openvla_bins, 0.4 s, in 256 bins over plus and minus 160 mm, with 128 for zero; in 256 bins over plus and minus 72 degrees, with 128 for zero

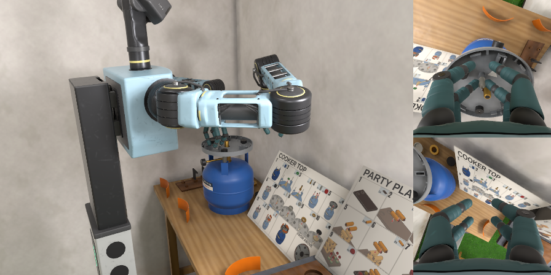R 234 -29 1168, 23 84 50, 76 17 -63, 32, tips 19 -24 131, 19 24 131, -19 24 131, -19 -24 131. L 38 20 1411, 5 95 31, -57 -23 79, 21, tips 19 19 131, 19 -19 131, -19 -12 129, -19 12 129. Base. Camera 1466, -5 -95 -31

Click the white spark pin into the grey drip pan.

128 128 128 128 128 128 71 128 128 128 128 128 128 128 128 128 128 128 128 128 133 130 128 128 128 49 128 128 128 128 128 128 128 128 128 128 128 128 128 128 128
